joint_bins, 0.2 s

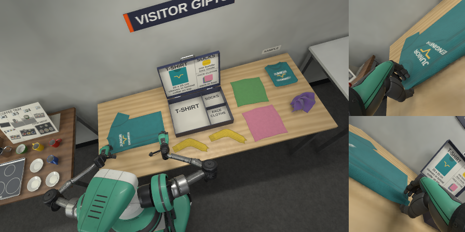R joints 42 70 -65 130 -6 -58 85, 499 -215 831, 42 -1 -91, 91 0 42, 31, tips 15 23 124, 21 70 125, 4 70 125, -12 69 122, -28 72 109. L joints 75 69 -89 126 -154 60 -103, 494 208 829, 14 -1 -99, -99 -1 -14, 31, tips 15 -24 124, 21 -70 125, 4 -69 125, -13 -69 121, -28 -72 109. Torso joints 220. Base. Camera -131 -415 2270, 48 4 -87, -20 -97 -16

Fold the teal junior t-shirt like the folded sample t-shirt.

128 129 128 129 128 128 128 81 128 128 128 128 128 128 128 128 128 128 128 128 128 128 128 128 129 128 129 127 128 128 79 128 127 128 128 129 128 128 128 128 128 128 128 128 128 128 128 128 128 128
